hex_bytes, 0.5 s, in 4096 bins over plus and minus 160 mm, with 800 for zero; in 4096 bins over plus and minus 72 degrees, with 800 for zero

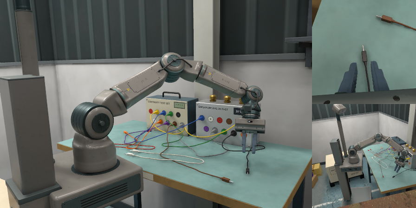R 345 372 987, -19 87 -46, -93 0 37, 24. Base. Camera 450, -1 18 98, 100 4 0

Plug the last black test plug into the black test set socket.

7CB80697E800800800C8B800800800
